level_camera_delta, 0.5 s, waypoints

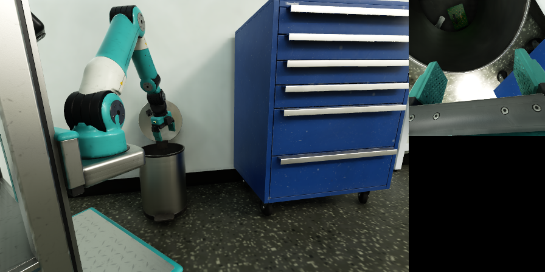R -200 201 956, 10 96 27, 50 -29 82, 94. Camera 636, -1 22 97, 100 3 0

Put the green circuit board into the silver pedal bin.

R489441436530499501500
